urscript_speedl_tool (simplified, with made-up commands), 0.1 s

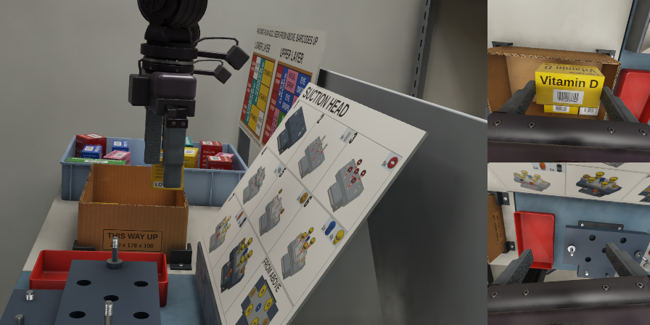R -88 190 798, 0 100 0, 33 0 -94, 110. L -113 239 1106, 0 100 1, 14 1 -99, 96. Base. Camera 409, 2 22 98, 100 -9 0

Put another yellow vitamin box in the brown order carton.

right: speedl(in_tool([0.000, 0.000, 0.000, 0.00, 0.00, 0.00]), a=5)
right: rq_move(0)
left: speedl(in_tool([0.006, 0.079, -0.001, -0.05, -0.01, -0.02]), a=5)
left: rq_move(44)
set_base([0.000, 0.000, 0.00])
